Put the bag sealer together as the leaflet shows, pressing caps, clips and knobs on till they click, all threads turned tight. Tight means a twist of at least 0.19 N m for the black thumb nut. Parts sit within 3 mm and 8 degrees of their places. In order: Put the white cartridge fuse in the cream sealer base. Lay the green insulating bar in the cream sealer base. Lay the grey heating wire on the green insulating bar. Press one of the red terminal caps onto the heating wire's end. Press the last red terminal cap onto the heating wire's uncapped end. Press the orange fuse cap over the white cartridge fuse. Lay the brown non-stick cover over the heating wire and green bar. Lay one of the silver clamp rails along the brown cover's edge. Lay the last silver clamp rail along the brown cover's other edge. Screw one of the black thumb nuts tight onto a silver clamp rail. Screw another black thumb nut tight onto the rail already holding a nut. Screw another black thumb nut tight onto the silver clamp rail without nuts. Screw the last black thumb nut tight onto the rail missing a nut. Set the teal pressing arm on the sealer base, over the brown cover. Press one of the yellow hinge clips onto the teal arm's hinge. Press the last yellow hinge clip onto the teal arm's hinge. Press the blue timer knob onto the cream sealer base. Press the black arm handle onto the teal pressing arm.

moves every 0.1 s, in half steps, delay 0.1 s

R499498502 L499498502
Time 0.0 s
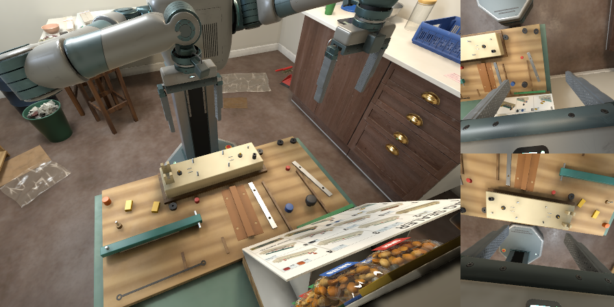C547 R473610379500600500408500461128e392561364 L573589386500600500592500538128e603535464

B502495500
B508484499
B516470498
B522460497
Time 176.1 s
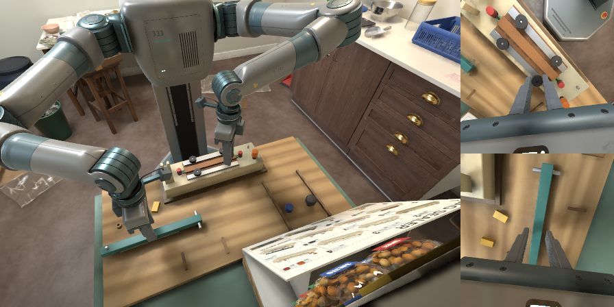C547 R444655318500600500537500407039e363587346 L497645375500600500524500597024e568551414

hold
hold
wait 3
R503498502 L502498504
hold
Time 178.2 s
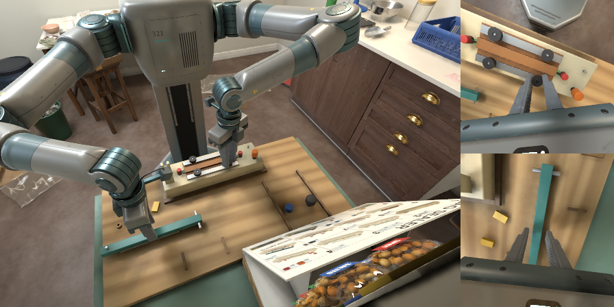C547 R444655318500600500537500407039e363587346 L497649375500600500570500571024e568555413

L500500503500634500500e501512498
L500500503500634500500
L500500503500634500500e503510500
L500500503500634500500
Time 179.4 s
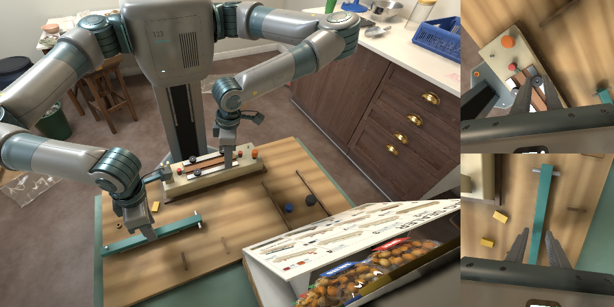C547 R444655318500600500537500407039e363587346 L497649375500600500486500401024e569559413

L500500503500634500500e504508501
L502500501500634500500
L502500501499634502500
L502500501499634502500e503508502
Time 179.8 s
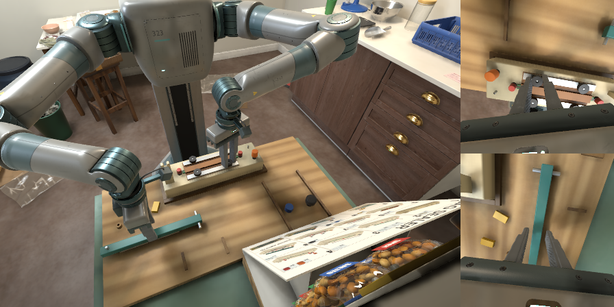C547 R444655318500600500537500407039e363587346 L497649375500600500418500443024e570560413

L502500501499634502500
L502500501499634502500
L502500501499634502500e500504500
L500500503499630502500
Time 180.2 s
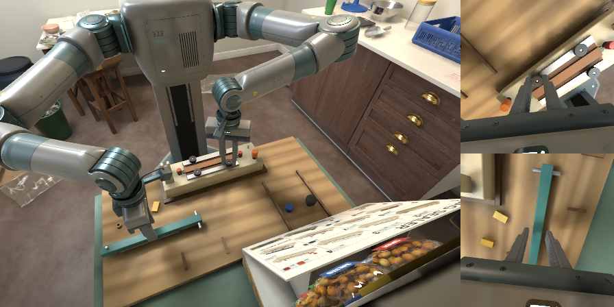C547 R444655318500600500537500407039e363587346 L497649375500600500403500522024e570561414

L500500503499596502500
L500500503500552500500
hold
hold
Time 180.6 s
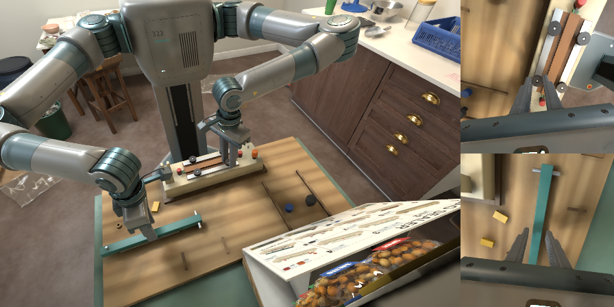C547 R444655318500600500537500407039e363587346 L497649375500600500427500569024e570561414

hold
L500500503500452500511
L500500503500406500500
L500500503499374502500e502500501
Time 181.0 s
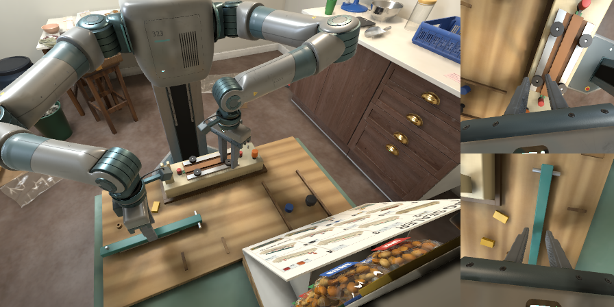C547 R444655318500600500537500407039e363587346 L497650375500600500418500558035e570561414

L500498503499368502500
L500498503500366500500
L499498502500366500500e497496498
L500498500500366500500
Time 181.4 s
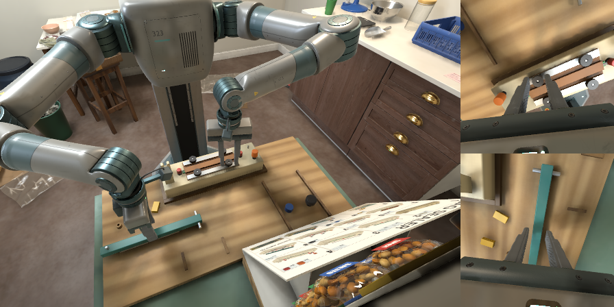C547 R444655318500600500537500407039e363587346 L497650376500600500402500480035e570561414

L500496500500366500500
L500498503500366500500e498496499
L500498503500368500500
L500498503500368500500e498494499
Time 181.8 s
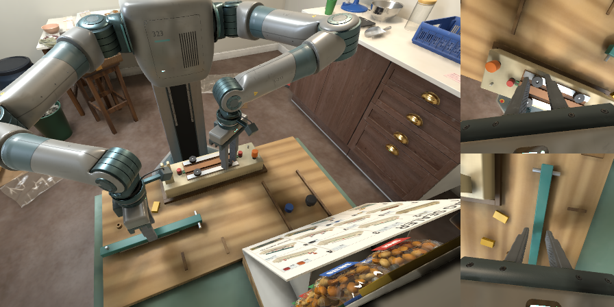C547 R444655318500600500537500407039e363587346 L497650375500600500449500414035e570560414

L500498503500366500500
L500498503500366500500e498496499
L500500503500366500500
L500498503500366500500e498496499
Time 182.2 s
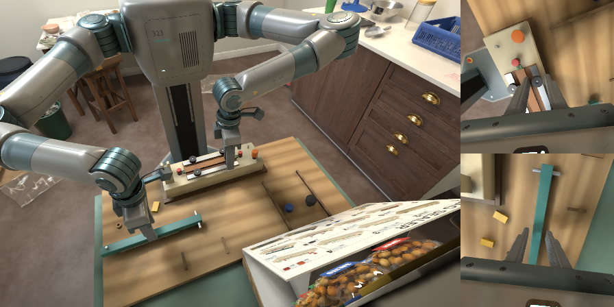C547 R444655318500600500537500407039e363587346 L497650375500600500529500404035e570559414

L500498503500366500500
L499498502500368500500e497494498
L499498502499368502500
L499498502499366502500e496490499
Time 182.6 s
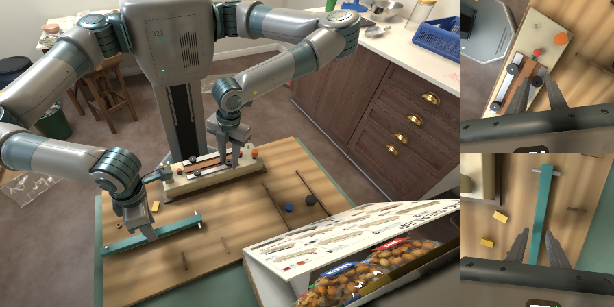C547 R444655318500600500537500407039e363587346 L497650375500600500590500457035e569558413

L500498503500366500500
L500498503502366501500
L500498503502366501500
L502498501500366500500e498494499
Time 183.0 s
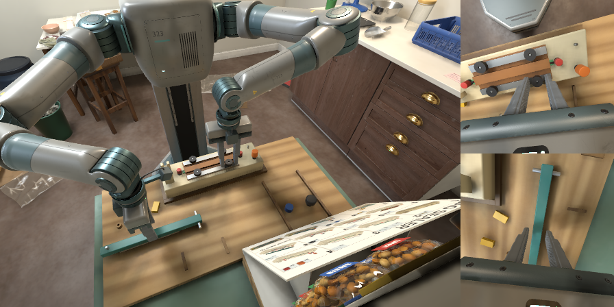C547 R444655318500600500537500407039e363587346 L497649375500600500593500538035e569556413

L500498503500366500500
L500498503500370500500
L500500503500404500500e500498500
L500500503500452500465
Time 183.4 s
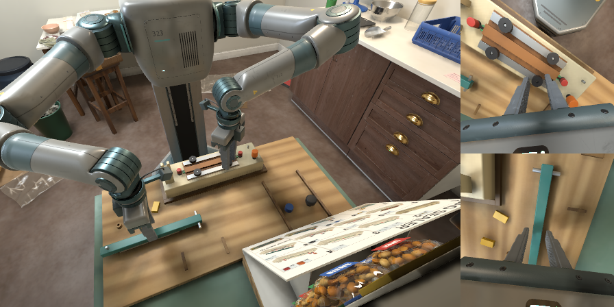C547 R444655318500600500537500407039e363587346 L497649375500600500536500593035e568555413

L500498503500520500500
L500498503499580502500e500504500
L500498503499618502500
L500498503500630500500
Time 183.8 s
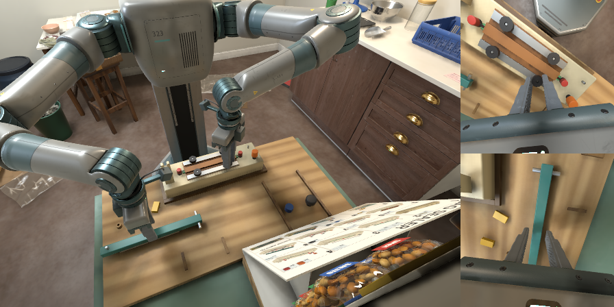C547 R444655318500600500537500407039e363587346 L497650375500600500551500586024e568555413

L500498503498632499500
L500498503498634499500e503510500
L500498503500634500500
L500498503500634500500
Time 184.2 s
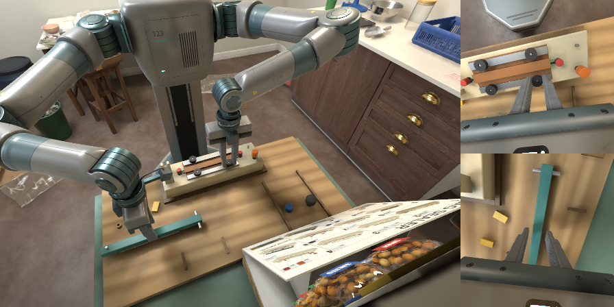C547 R444655318500600500537500407039e363587346 L497650375500600500598500521024e569557413

L500498503500634500500e503510500
L502498504500634500500
L502498504500634500500e500502500
L502498504500634500500
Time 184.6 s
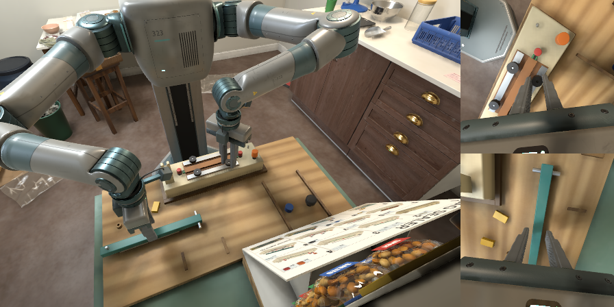C547 R444655318500600500537500407039e363587346 L497650375500600500581500442024e569558413

L502498504500634500500
L502498504500634500500
L502498504500632500500e500506500
L503498502500632500500
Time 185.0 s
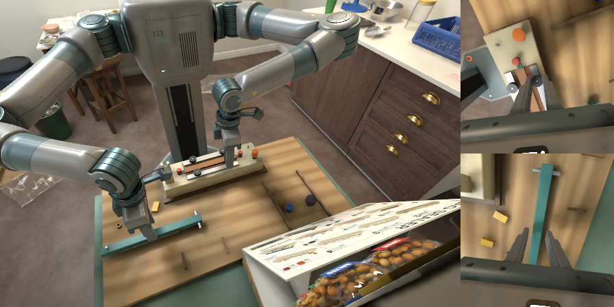C547 R444655318500600500537500407039e363587346 L497650375500600500511500401024e570559414

L503498502500634500500
L503498502500634500500e504510501
L503498502500634500500
L503498502500634500500e497500498
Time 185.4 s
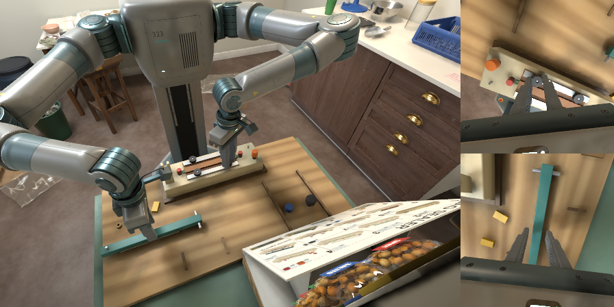C547 R444655318500600500537500407039e363587346 L497650375500600500434500425024e570560414

L502498501498634499500
L502498501498634499500
L502498501498632499500
L502498501500632500500e503508500
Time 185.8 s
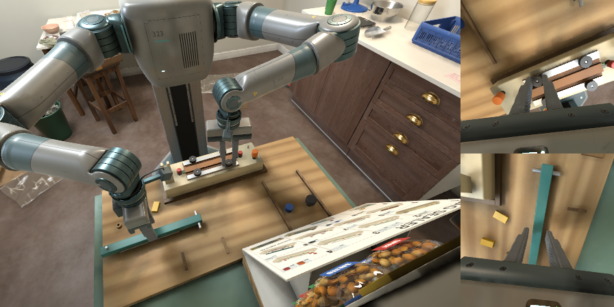C547 R444655318500600500537500407039e363587346 L497650375500600500400500498024e570561414

L502498501500632500500
L502498501500606500500
L502498501498560499511
L502498501500494500500e500498500
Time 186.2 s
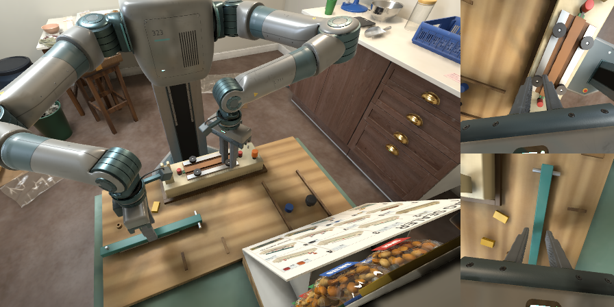C547 R444655318500600500537500407039e363587346 L497650375500600500424500565024e570562414

L500498503500432500500e500496500
L500498503500390500500
L498498503500372500500e500498500
L499498502500366500500
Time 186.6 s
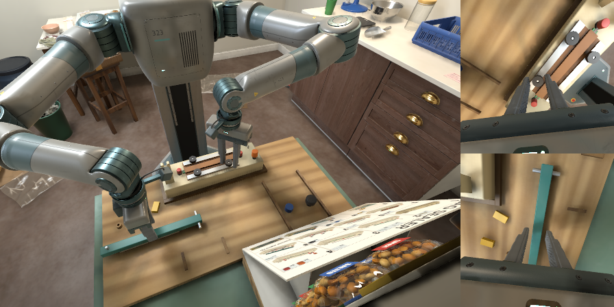C547 R444655318500600500537500407039e363587346 L497650375500600500404500529035e570561414

L499498502500366500500
L500498503500366500500e500496500
L500498503500366500500
L500498503500366500500
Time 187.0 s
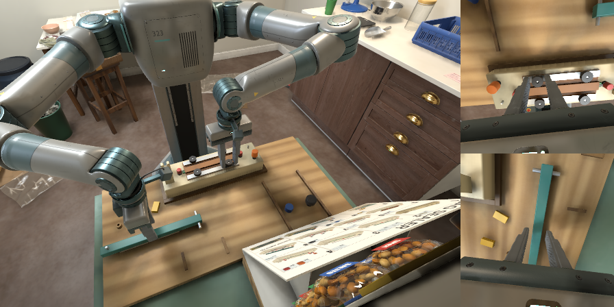C547 R444655318500600500537500407039e363587346 L497650375500600500414500449035e570561414

L500498503500366500500e498498499
L500498503500366500500
L500498503500368500500e492490497
L500500503500368500500
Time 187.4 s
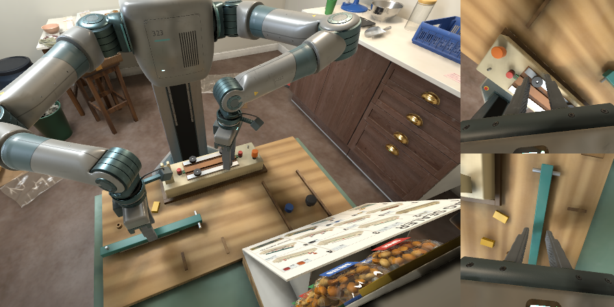C547 R444655318500600500537500407039e363587346 L497650375500600500480500402035e570560414

L500498503500366500500
L500498503500366500500
L500498503500366500500e497496498
L500498503502366501500
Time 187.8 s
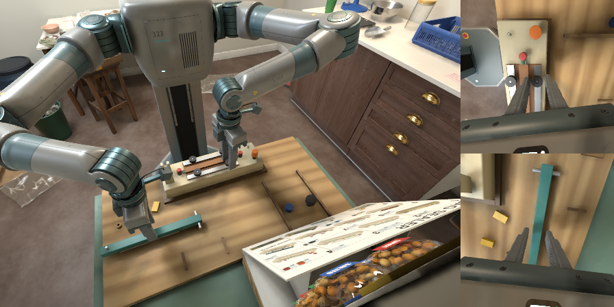C547 R444655318500600500537500407039e363587346 L497650375500600500559500419035e570559414

L499498502500366500500
L502498501500366500500e498496499
L502498501500368500500
L500498503500368500500e500494500
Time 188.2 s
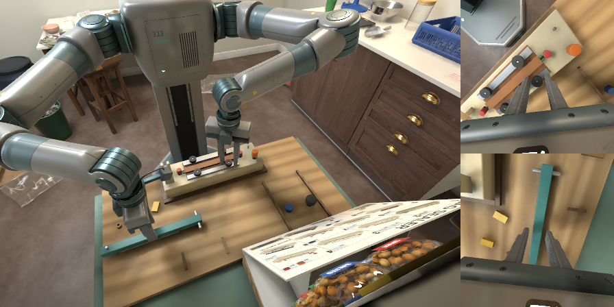C547 R444655318500600500537500407039e363587346 L497650375500600500599500489035e569558413

L500500503500366500500
L500500503500366500500e497494498
L499498502499366502500
L499498502499366502500e496488499
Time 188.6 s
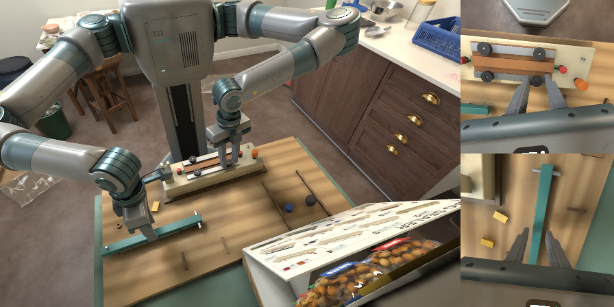C547 R444655318500600500537500407039e363587346 L497650375500600500575500566035e569557413

L500498503500388500500
L500498503500432500500
L500498503500472500500
hold
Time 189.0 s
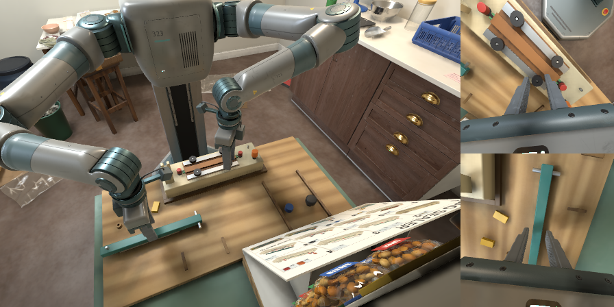C547 R444655318500600500537500407039e363587346 L497650375500600500524500597035e568554413

L500498503
hold
L499498502500520500465
L500498503500564500500
L500498503500604500500
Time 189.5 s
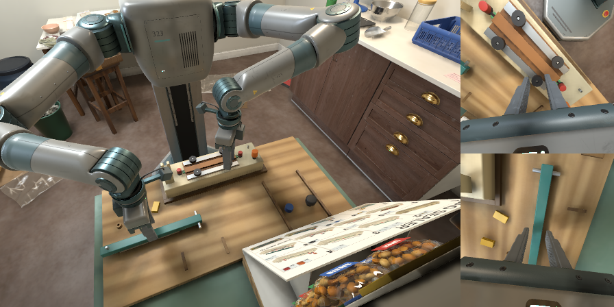C547 R444655318500600500537500407039e363587346 L497650375500600500526500597029e568555413

L500498503500626500500e504512501
L500498503500632500500
L500498503500634500500e504510501
L500498503500634500500
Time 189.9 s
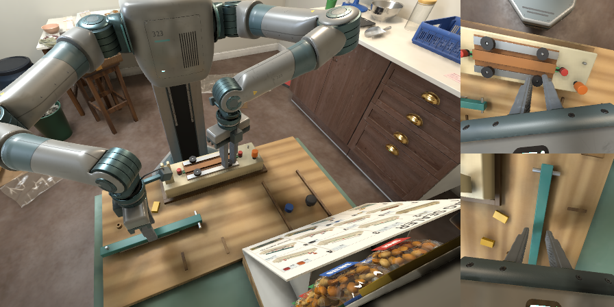C547 R444655318500600500537500407039e363587346 L497650375500600500582500557024e569556413

L500498503500634500500e504508501
L500498503500634500500
L502498504500634500500e500504500
L502498504500634500500
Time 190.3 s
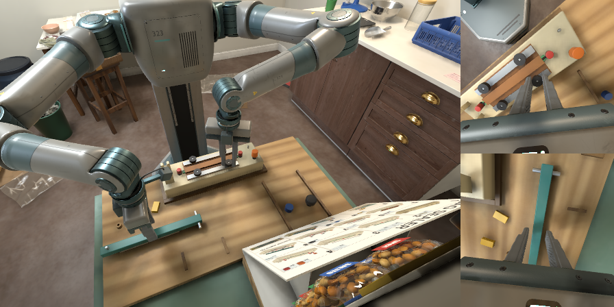C547 R444655318500600500537500407039e363587346 L497650375500600500597500477024e569558413

L502498504500634500500
L502498504500634500500e504512501
L502498504500634500500
L502500504500634500500e498502499
